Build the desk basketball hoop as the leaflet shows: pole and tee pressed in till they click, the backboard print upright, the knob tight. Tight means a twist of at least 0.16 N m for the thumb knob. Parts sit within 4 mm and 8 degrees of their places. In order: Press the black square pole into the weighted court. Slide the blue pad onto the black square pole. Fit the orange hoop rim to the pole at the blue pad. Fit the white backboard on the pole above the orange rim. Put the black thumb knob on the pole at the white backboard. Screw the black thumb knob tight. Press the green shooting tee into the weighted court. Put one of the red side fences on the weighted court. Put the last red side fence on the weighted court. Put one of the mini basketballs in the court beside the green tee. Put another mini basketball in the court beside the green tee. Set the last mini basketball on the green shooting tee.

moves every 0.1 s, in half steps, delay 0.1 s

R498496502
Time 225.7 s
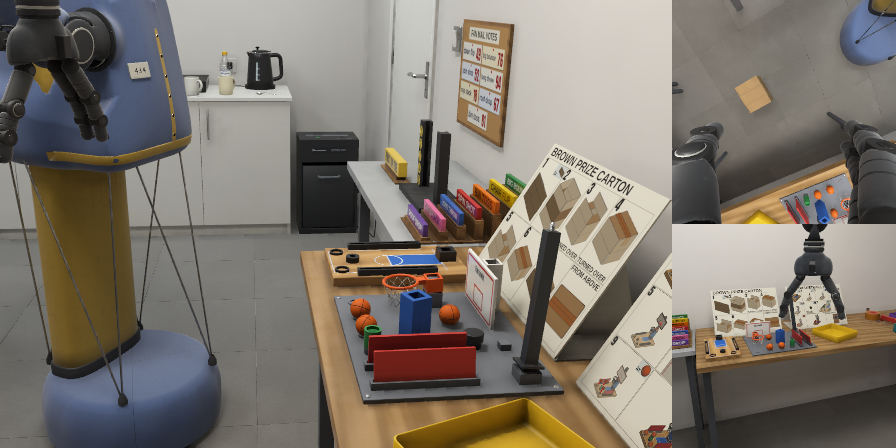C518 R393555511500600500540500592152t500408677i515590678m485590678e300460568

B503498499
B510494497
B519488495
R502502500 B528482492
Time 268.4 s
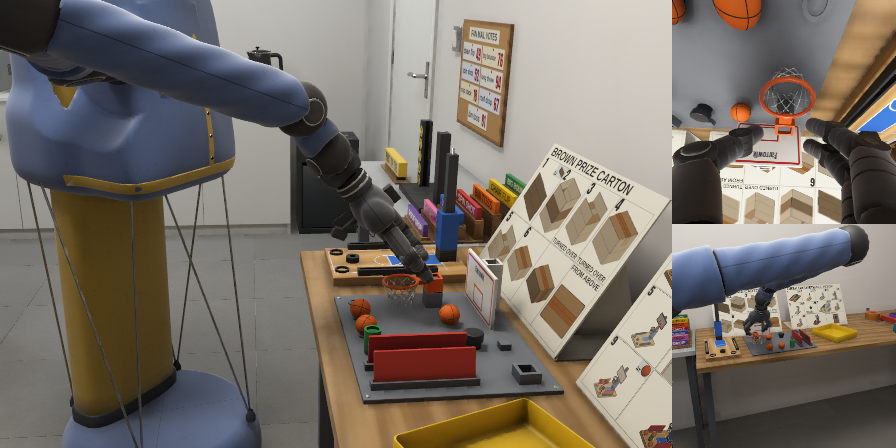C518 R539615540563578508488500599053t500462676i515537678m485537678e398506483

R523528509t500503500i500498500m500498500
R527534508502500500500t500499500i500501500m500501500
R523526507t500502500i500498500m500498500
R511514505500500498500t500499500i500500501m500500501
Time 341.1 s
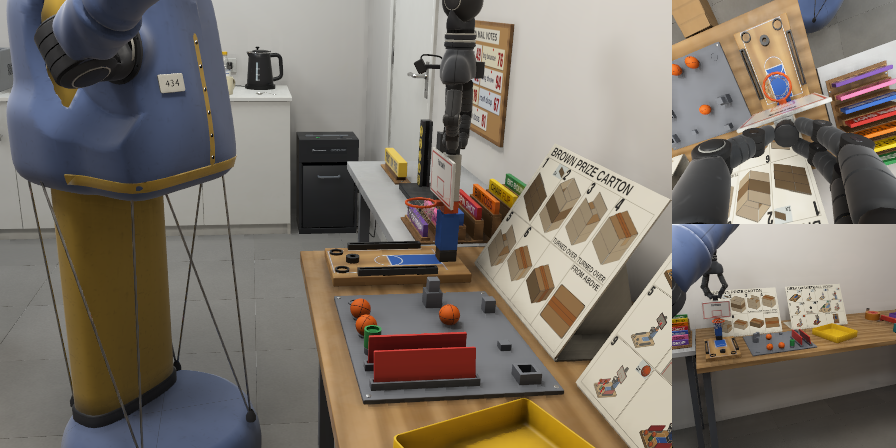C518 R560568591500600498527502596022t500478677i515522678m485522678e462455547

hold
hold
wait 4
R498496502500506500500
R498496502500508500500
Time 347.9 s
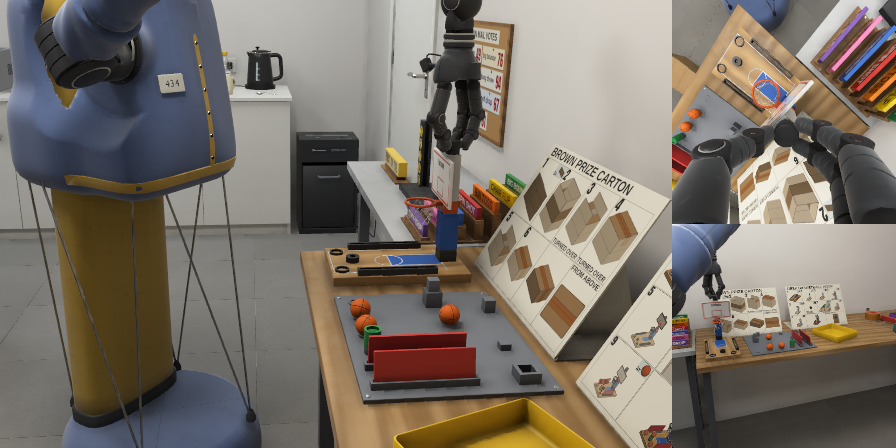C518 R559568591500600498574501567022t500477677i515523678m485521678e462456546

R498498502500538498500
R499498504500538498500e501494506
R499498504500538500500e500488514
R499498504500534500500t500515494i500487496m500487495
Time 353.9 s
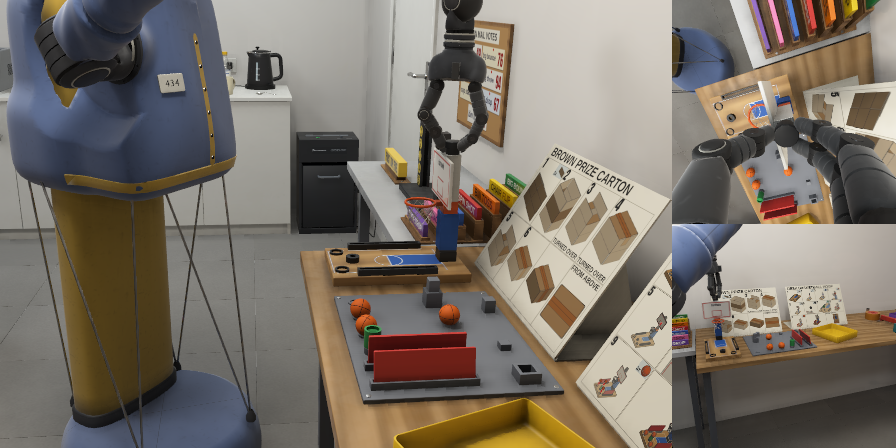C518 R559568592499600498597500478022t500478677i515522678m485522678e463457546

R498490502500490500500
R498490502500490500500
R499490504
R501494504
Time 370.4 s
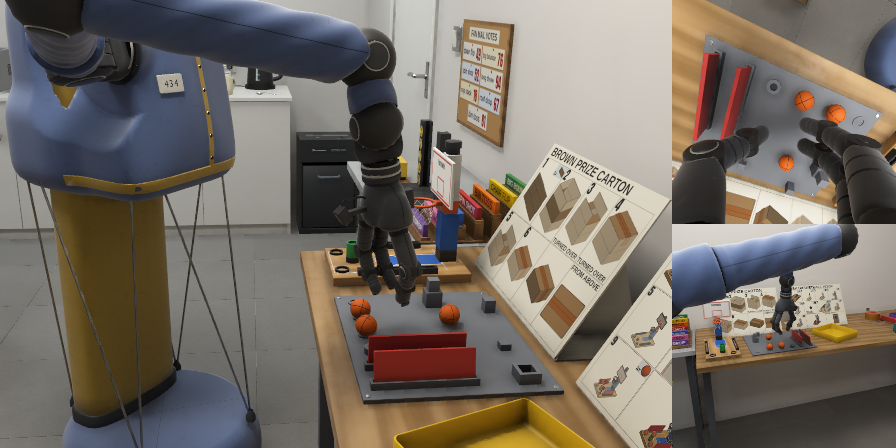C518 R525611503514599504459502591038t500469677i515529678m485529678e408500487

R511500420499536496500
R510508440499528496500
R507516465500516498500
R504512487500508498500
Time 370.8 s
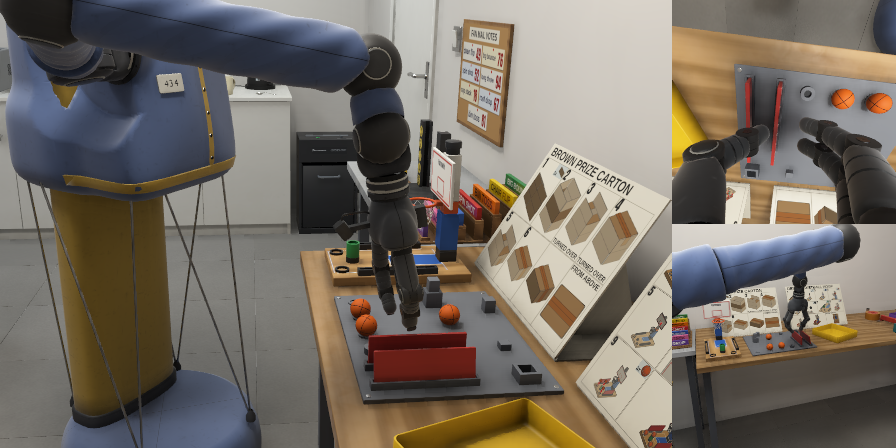C518 R528612486517599501484501599038t500469677i515529678m485529678e407504486

R502502500
hold
hold
hold
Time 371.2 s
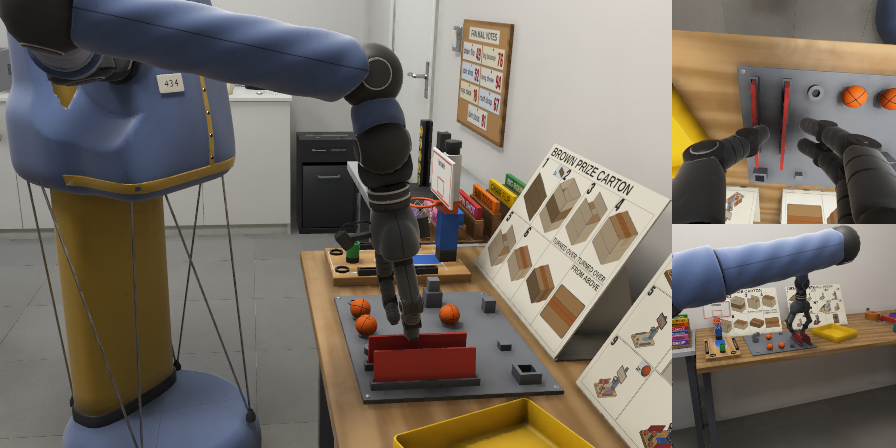C518 R528614484518598501488501599038t500469677i515529678m485529678e407505485

R503512504t500505500i500496500m500496500
R505526503i500495500m500490500
R506532503t500506500i500495500m500495500
R505526503t500505500i500495500m500495500e514514502
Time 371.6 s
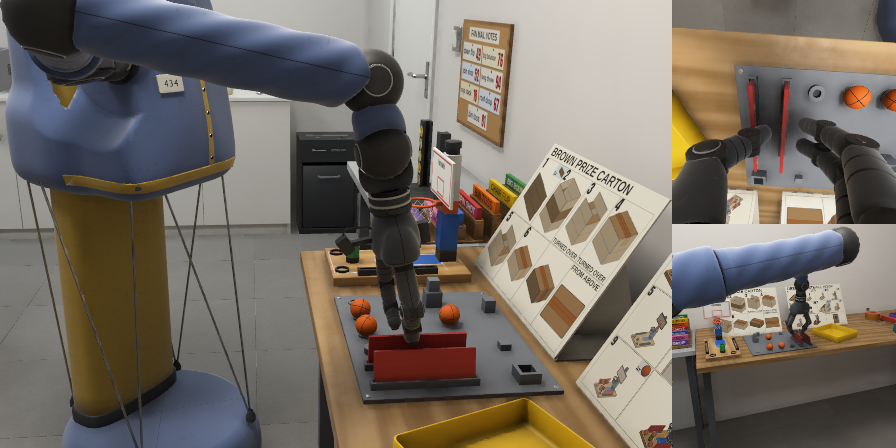C518 R529617484517598501488501599031t500473677i515526678m485525678e408507485

R503512504t500505500i500495500m500496500
R501500504t500503499i500498499m500498499
Rt500508497i500494498m500493498
R498496502t500502500i500498500m500498500
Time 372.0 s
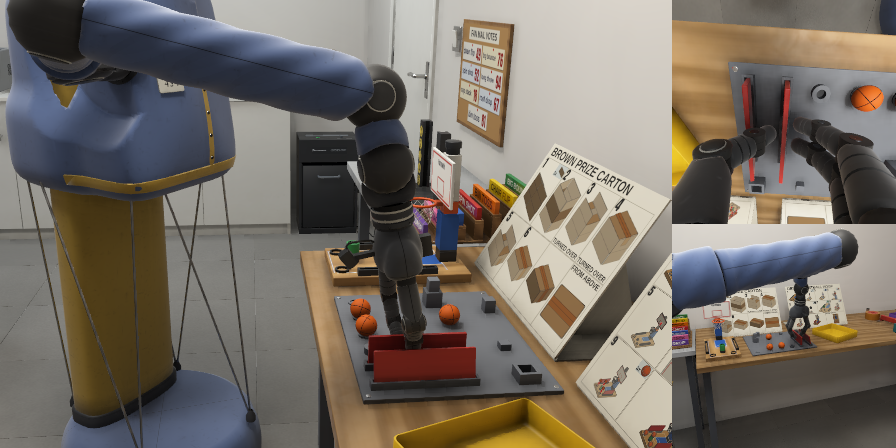C518 R530621484517598501488501599019t500479677i515521678m485520678e409508486

Rt500505499i500496499m500496499
Rt500497501i500501501m500502501
Rt500497501
R500494502
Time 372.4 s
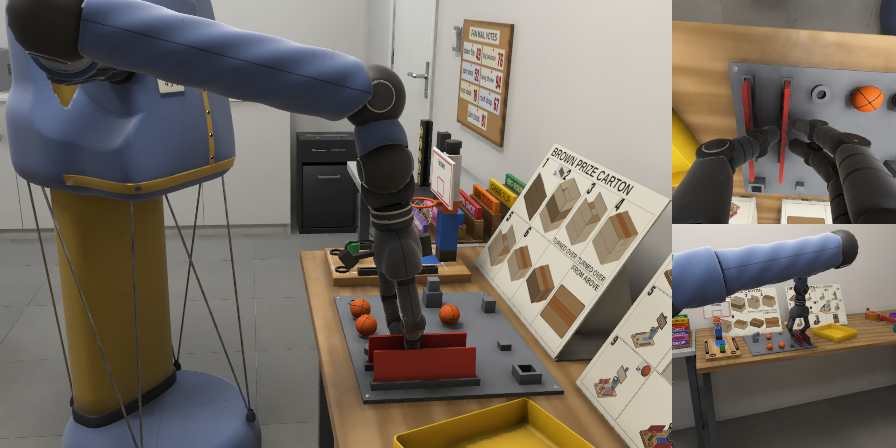C518 R530621484518598501488501599013t500482676i515518677m485517677e409508485

hold
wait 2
Rt500505500i500495500m500495500
hold
Rt500505500i500495500m500495500
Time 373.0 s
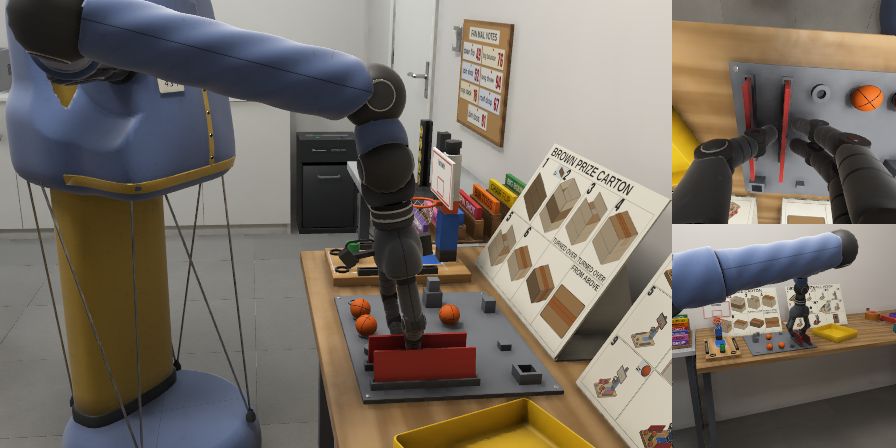C518 R530621484518598501488501599015t500481677i515518678m485518678e409508486

Rt500505500i500495500m500495500
Rt500505500i500495500m500495500
Rt500500501i500495500m500495500
R498486502502498500500t500504498i500497498m500497498
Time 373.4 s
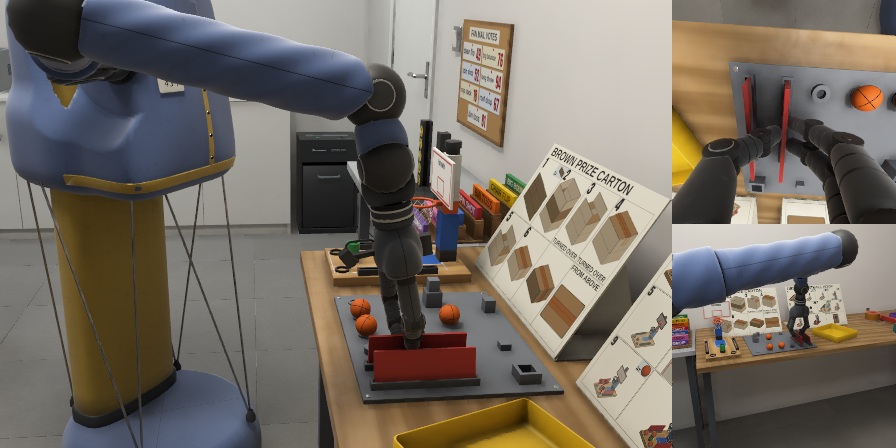C518 R530621484518598501488501599003t500486677i515512678m485512678e409508486

R500466502508498501500t500513494i500491496m500491496
R500444514508498501500t500521489i500486493m500486493
R499428538506498501500t500521489i500485493m500484493
R497426563t500521489i500484492m500483492
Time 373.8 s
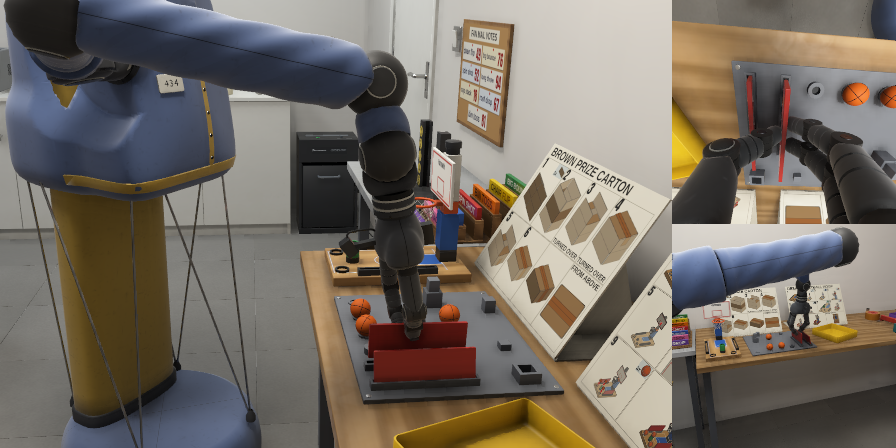C518 R530615485517598505486497599001t500488676i515511678m485511678e408506486

R493428582502500500500i500484493e495468505
R487442595e490472503
R480456602e494482503
R477470606e494490501
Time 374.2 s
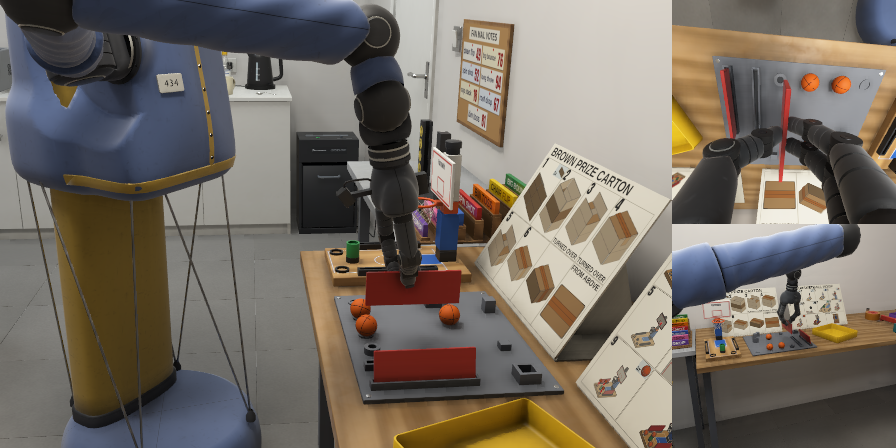C518 R528600501518598507486496599000t500488676i515511677m485511678e406499486

R477476606502500500500e496492501
R473482609e502496502
R473484611e504496501
R473484611502498500500e509492505
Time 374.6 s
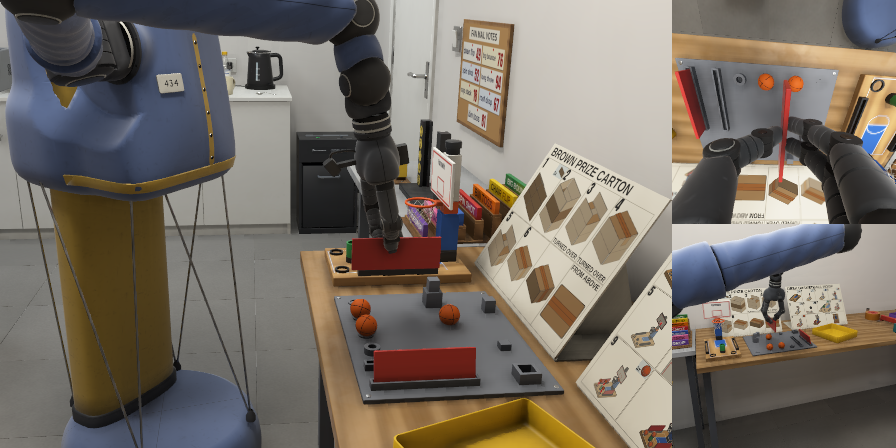C518 R523595523519598506486496599000t500488676i515511677m485511678e405496487

R473484609
R473484609502500500500
R473484609
R471486607
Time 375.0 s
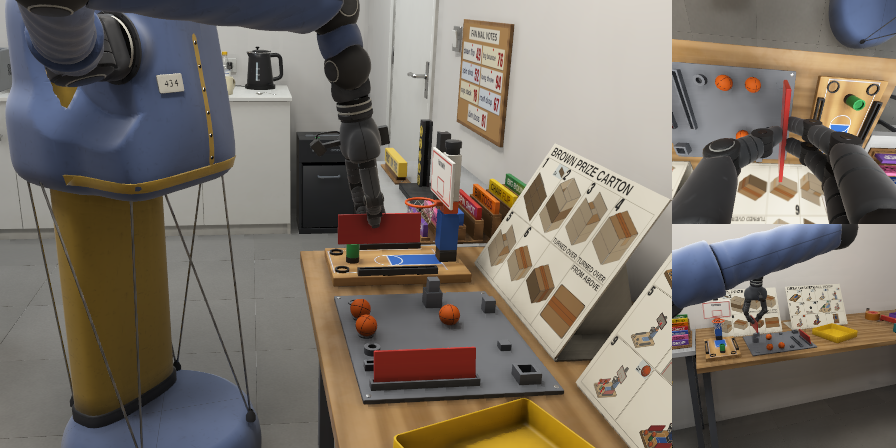C518 R517592547519598506486496599000t500488676i515511677m485511678e408493488

R473484609e532484516
R477488608502500500500e537484517
R481492606e545488522
R488500603502498500500e554494525
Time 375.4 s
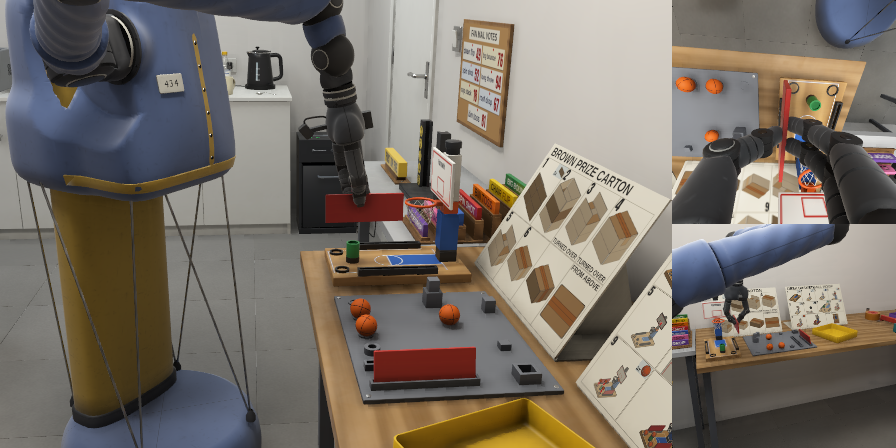C518 R511590569520598507486496599000t500488676i515511677m485511678e416489492

R500510597e562502528
R514522585502500500500e567510531
R526532573e567518531
R533536560e565528529
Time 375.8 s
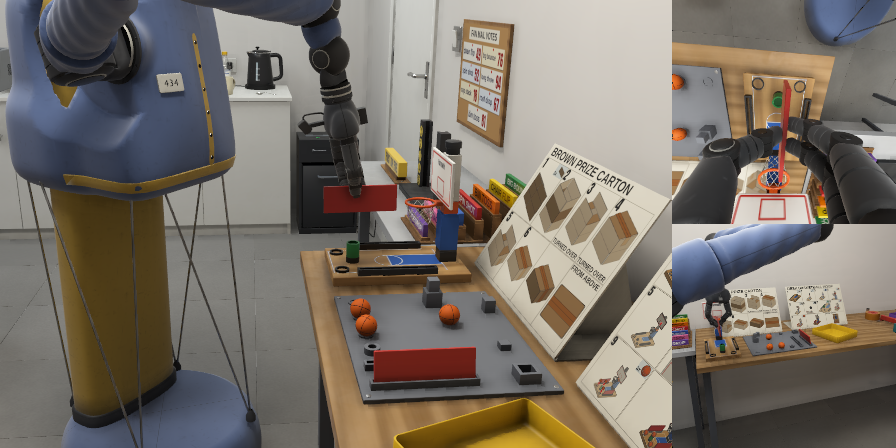C518 R511593590520598507486496599000t500488676i515511677m485511678e431488500

R538542551e560532526
R543544544502500498500e554530527
R542546541e550532525
R535544533499500496500e543538520
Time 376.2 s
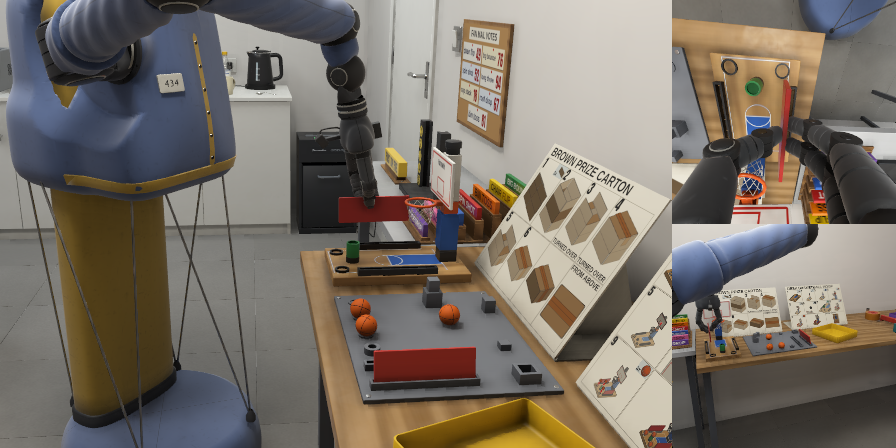C518 R520602601520598508486495599000t500488676i515511677m485511678e445493507

R521540521e528536510
R510530511
hold
hold
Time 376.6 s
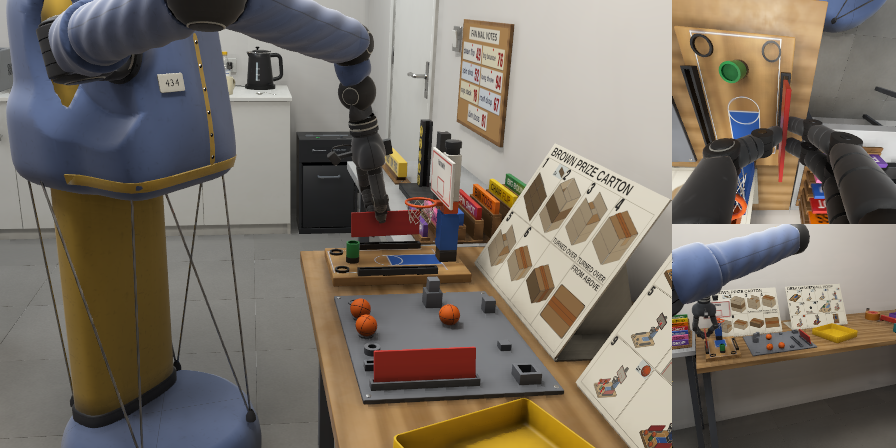C518 R525611606521597508486495599000t500488676i515511677m485511678e453499511

hold
hold
R500500502
R498504502502500498500
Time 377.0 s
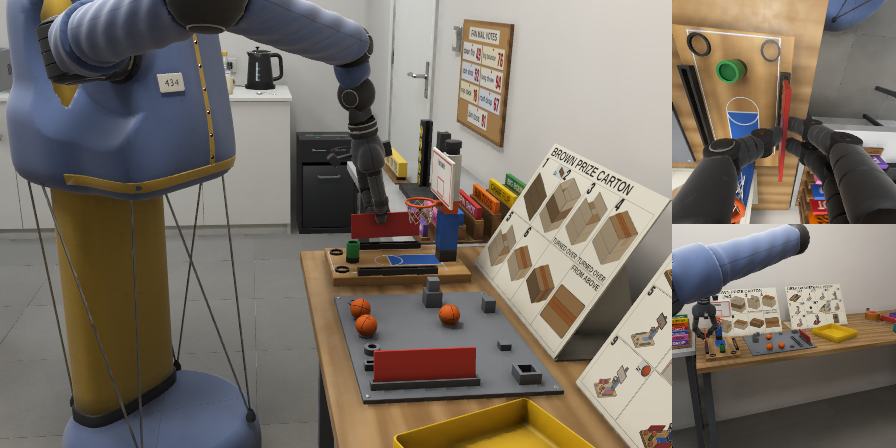C518 R525611606522597508486495599000t500488676i515511678m485511678e453500511

R498506502
R498506502502500498500
R498506502502500498500
R498506502
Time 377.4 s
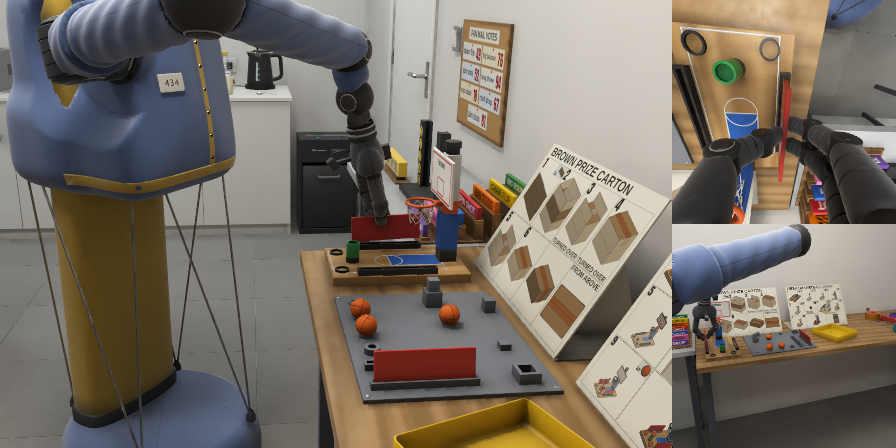C518 R525613606523597509486494599000t500488676i515511678m485511678e452501510

R498508502
R496508503
R496506503
R496504501
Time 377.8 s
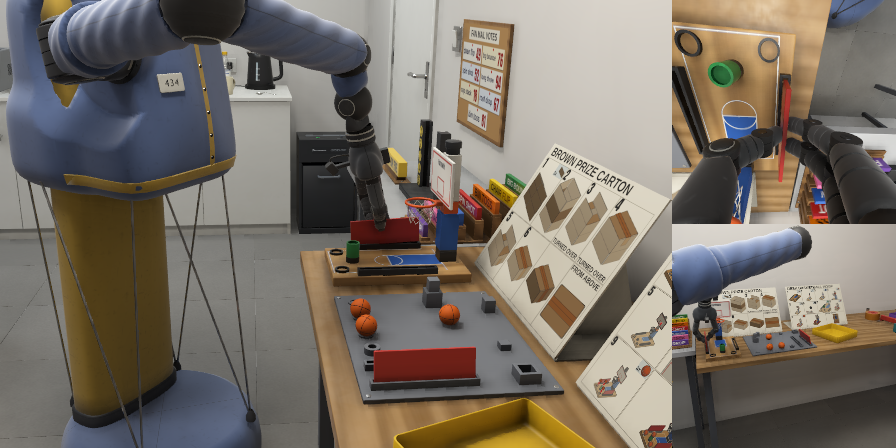C518 R525615606524597509486494599000t500488676i515511678m485511678e452503509

R496502501498500502500
R498500502
R501500504499500504500
R503502504
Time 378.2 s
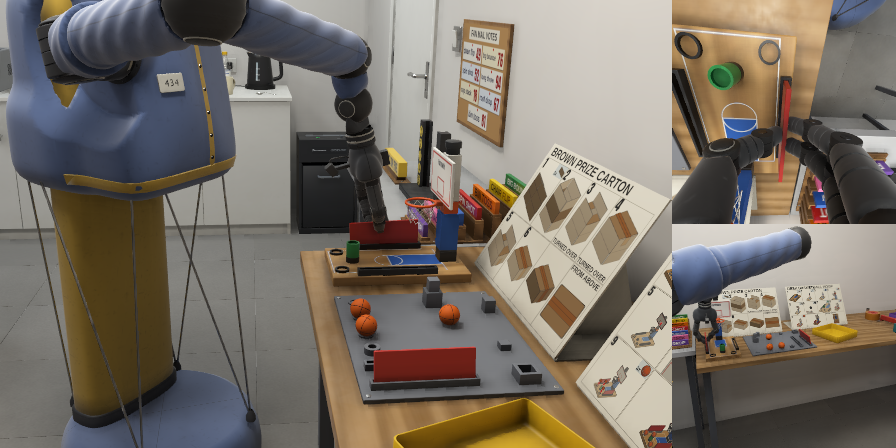C518 R525616606522597509486494599000t500488676i515511678m485511678e453504510

R503502504501500504500
R500500502501500504500
R500500502498500502500
R503504504
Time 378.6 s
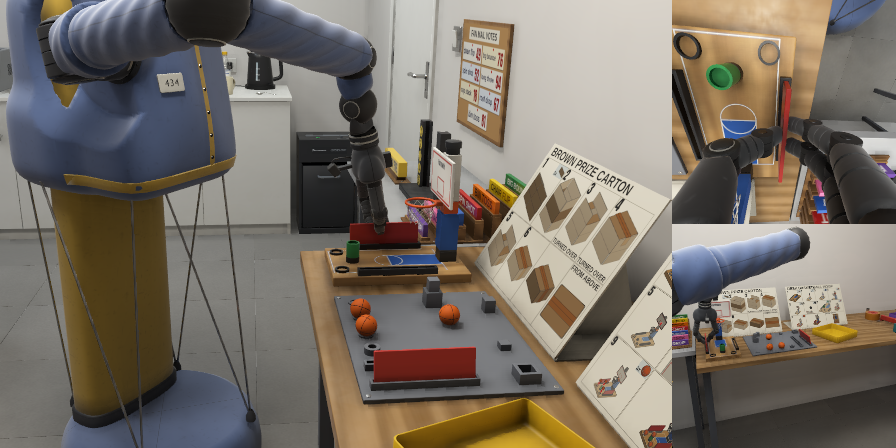C518 R525617606519598509486494599000t500488676i515511678m485511678e454504510

R501506504
hold
R500498502
R500498502
